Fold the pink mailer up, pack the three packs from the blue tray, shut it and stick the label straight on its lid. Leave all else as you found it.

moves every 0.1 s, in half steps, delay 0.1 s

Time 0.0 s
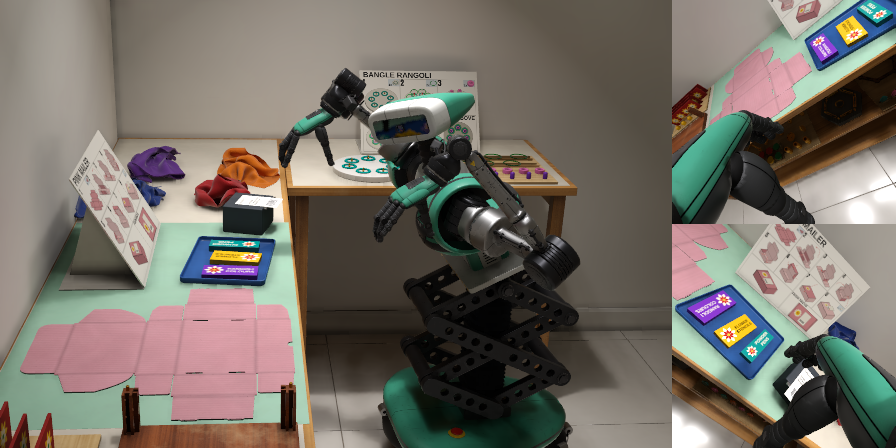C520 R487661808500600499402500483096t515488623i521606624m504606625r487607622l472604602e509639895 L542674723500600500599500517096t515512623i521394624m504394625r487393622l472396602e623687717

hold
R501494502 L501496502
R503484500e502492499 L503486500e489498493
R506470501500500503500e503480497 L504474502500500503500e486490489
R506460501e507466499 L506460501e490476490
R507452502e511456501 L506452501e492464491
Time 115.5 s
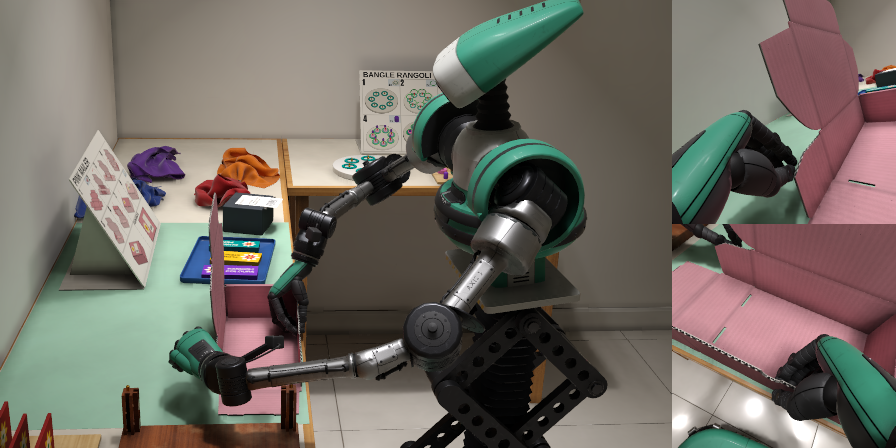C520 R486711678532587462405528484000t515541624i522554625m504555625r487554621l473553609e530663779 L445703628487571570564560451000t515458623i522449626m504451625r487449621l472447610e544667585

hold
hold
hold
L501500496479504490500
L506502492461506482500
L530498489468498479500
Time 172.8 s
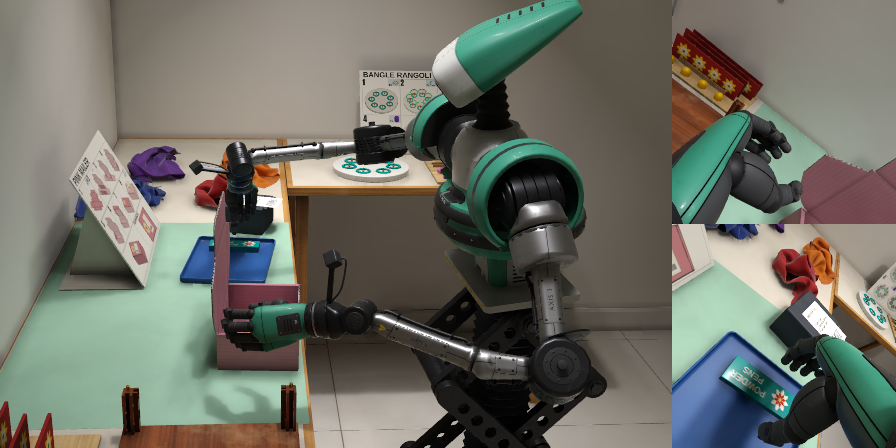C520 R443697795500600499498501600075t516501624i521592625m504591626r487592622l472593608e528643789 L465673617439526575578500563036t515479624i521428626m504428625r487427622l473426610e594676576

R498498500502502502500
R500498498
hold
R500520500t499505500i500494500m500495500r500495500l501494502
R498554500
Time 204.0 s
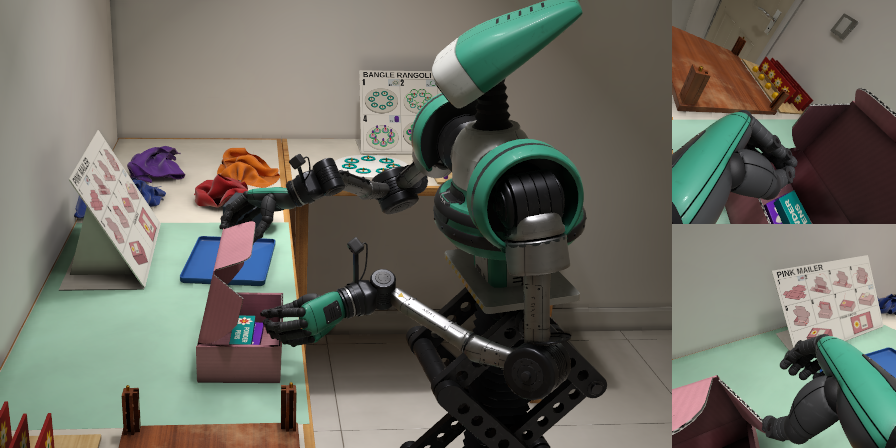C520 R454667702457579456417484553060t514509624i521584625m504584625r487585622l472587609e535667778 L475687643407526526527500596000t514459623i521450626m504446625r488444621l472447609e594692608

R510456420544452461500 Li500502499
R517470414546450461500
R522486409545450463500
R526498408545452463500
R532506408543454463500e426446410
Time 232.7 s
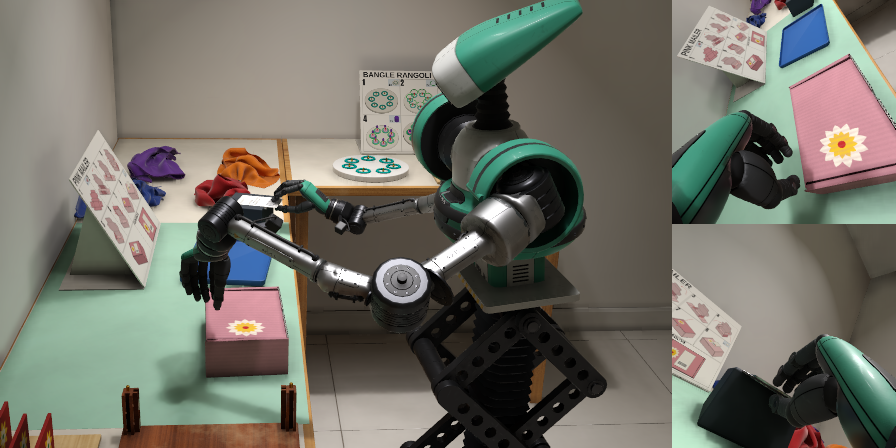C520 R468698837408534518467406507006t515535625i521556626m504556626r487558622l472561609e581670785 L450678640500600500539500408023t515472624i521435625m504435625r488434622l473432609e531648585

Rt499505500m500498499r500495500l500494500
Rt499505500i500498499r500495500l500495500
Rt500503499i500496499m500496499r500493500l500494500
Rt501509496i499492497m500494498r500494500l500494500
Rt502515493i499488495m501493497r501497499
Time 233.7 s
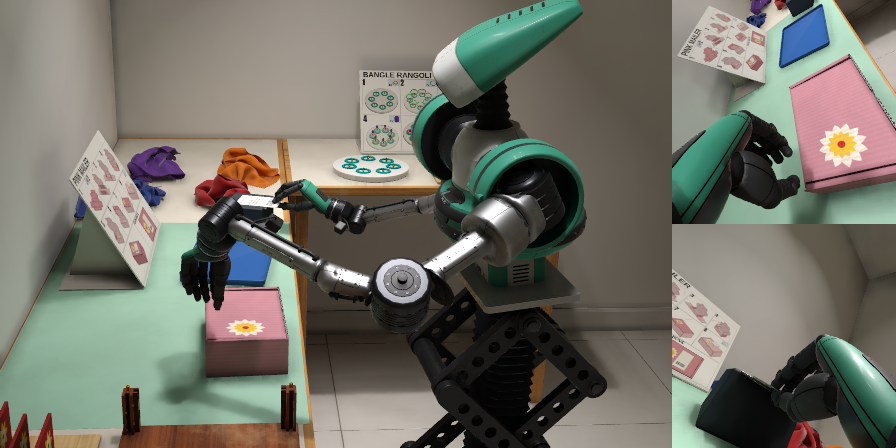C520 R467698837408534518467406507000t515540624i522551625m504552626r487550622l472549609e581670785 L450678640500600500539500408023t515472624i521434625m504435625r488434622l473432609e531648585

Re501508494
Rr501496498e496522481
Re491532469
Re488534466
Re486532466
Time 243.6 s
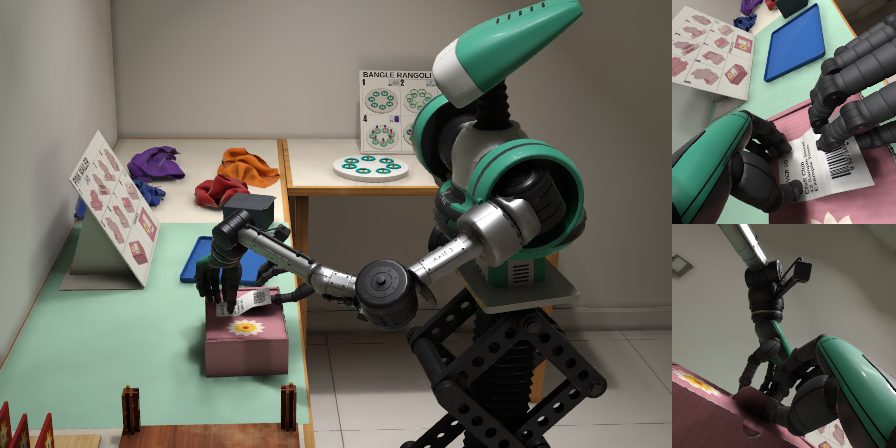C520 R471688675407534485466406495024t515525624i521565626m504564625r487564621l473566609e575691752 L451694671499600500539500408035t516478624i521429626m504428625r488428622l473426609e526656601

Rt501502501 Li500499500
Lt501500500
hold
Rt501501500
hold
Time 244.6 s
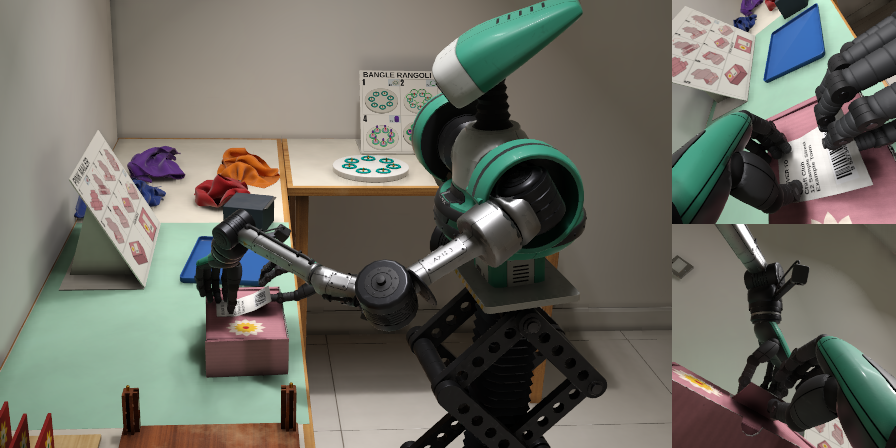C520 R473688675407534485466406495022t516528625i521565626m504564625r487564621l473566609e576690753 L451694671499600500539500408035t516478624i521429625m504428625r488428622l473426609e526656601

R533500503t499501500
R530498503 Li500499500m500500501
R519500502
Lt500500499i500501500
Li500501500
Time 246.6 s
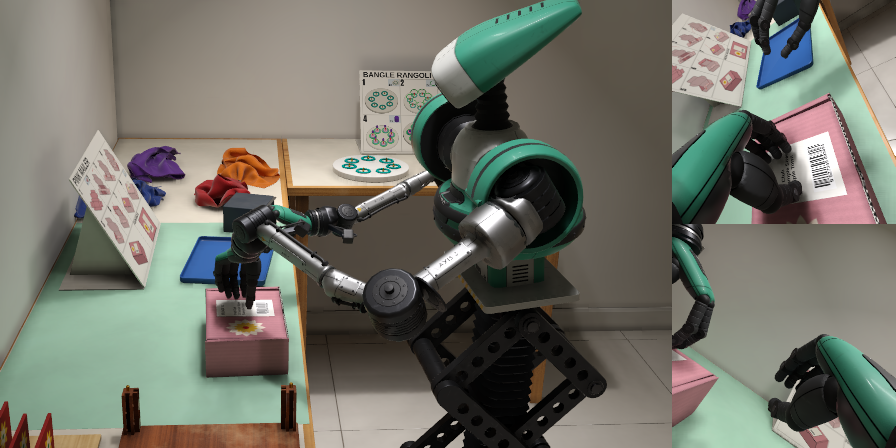C520 R460683723424557468447418478020t515529625i521565626m504564625r487564621l473566609e573657796 L462692673500600500539500408036t515479624i521428625m504428625r488428622l473426609e530658595

L516520500
R500500500 L504520501
hold
L506496501
L516480500
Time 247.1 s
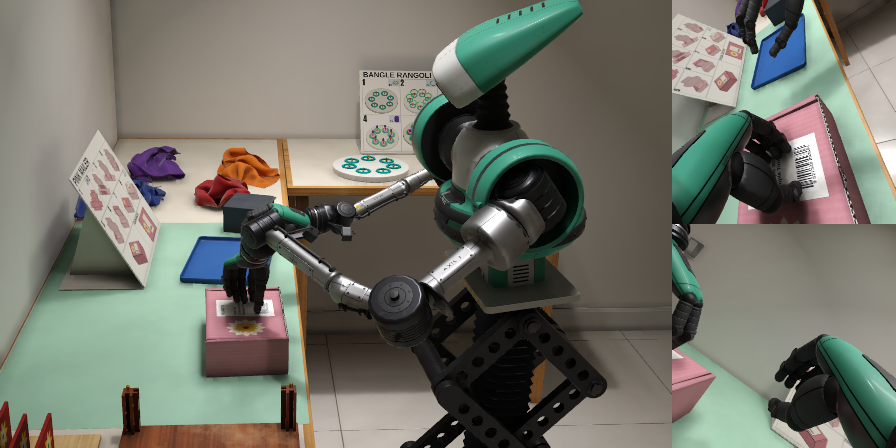C520 R460682724424557469447418478020t515529625i521565626m504564625r487564621l473566609e573656796 L465695673499600500539500408035t515479624i521429625m504429625r488428622l473426609e532660594

L527476502
L533488503
L529510502
L516522500
L504522501
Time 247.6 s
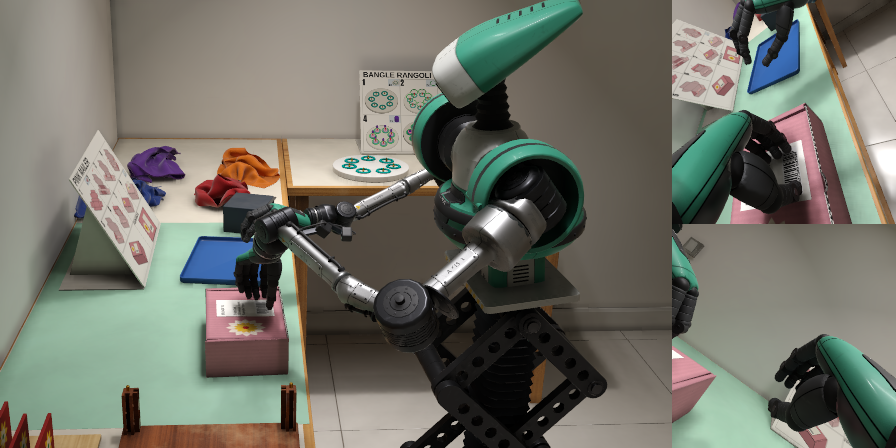C520 R460683724424557469447418478020t515529625i521565626m504564625r487564621l473566609e573656796 L471693674500600500539500408036t515479624i521429625m504428625r488428622l473426609e534660591

hold
L496482493502496500500
L492444481504488501500
L484422458507482505500
L480432431510480506500
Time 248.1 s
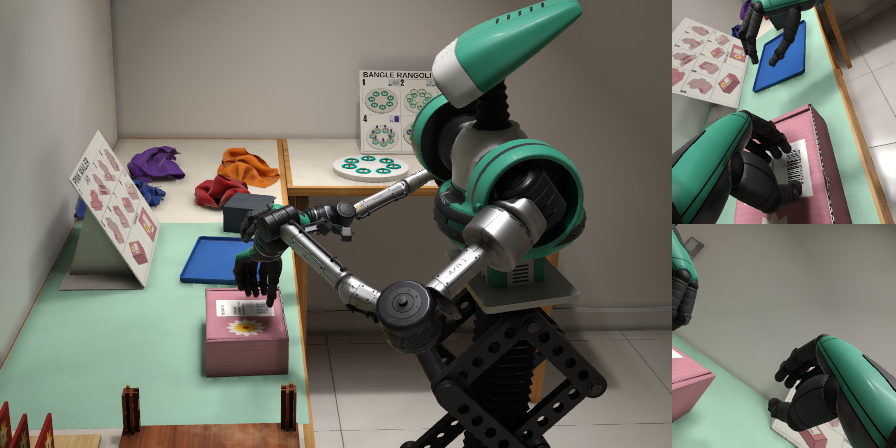C520 R460683724424557469447418478020t515529625i521565626m504564625r487564621l473566609e573656796 L470688672499600502543503410036t515479624i521429625m504428625r488428622l473426609e535660590

L477456407509480504500
L474470395509482504500e541482435
L474474395509482504500
L474476395509480504500
L474478395509480504500
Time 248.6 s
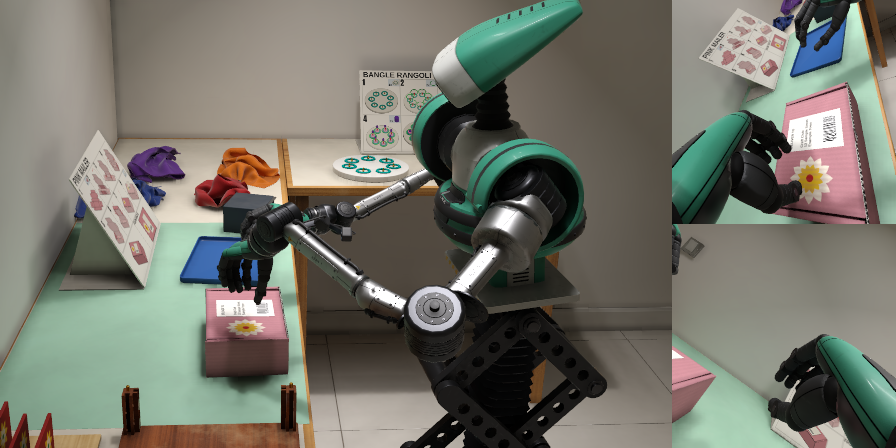C520 R460683724424557469447418478020t515529625i521565626m504564625r487564621l473566609e573656796 L465677645492599510559513420036t515479624i521429625m504428625r488428622l473426609e546655573

L473478393507480505500
L481482416505484503500
L490490457502492502500
L498498490
hold
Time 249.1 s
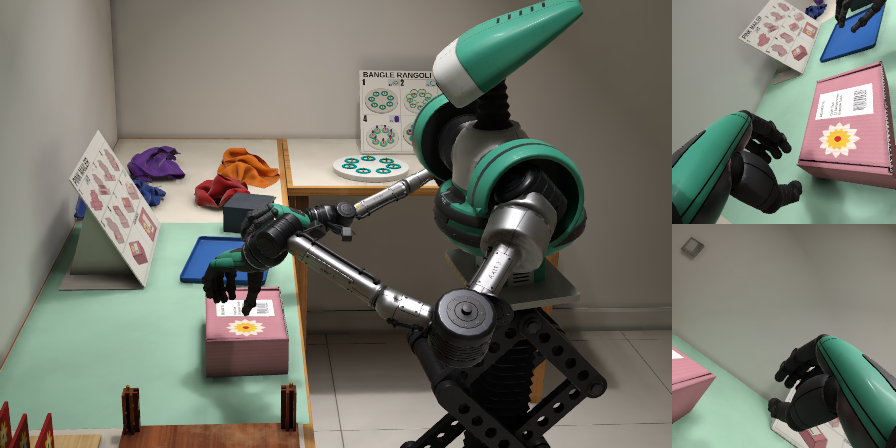C520 R460683723424557469447418478020t515529625i521565626m504564625r487564621l473566609e573656796 L461674629488598513567518427036t515479624i521429625m504428625r488428622l473426609e553653567

hold
hold
hold
hold
hold
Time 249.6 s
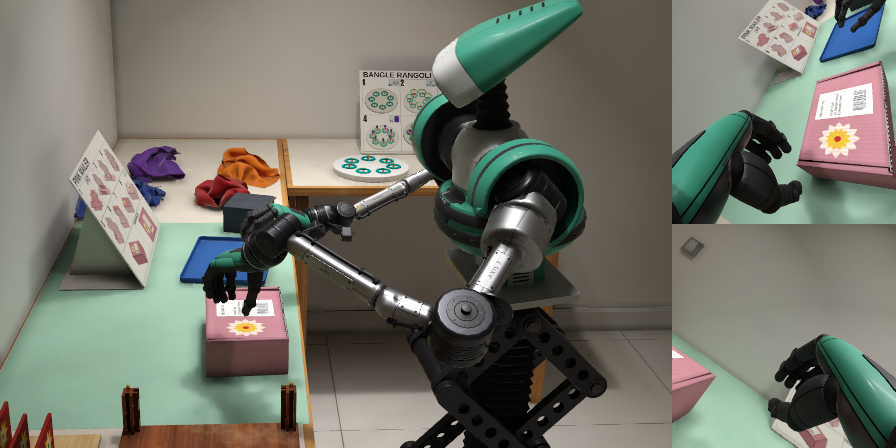C520 R460683724424557469447418478020t515529625i521565626m504564625r487564621l473566609e573656796 L462674629488598513566517427036t515479624i521429625m504428625r488428622l473426609e553653567

hold
hold
hold
hold
hold
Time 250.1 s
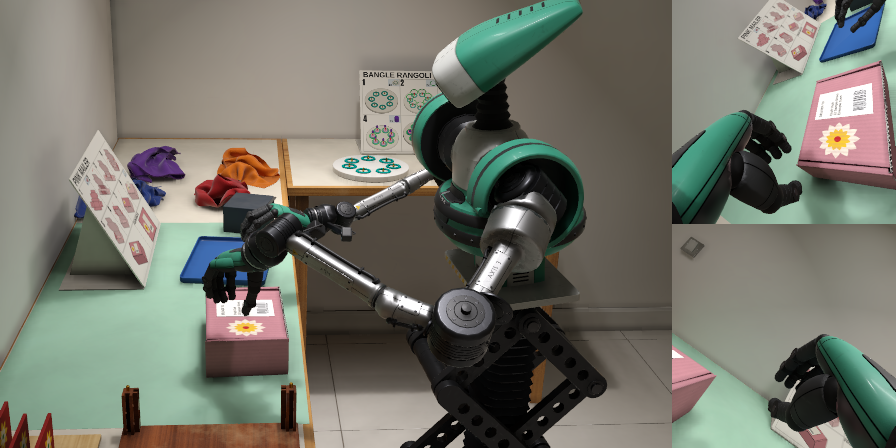C520 R460683724424557469447418478020t515529625i521565626m504564625r487564621l473566609e573656796 L461674629488598513566517427036t515479624i521429625m504428625r488428622l473426609e553653567

done
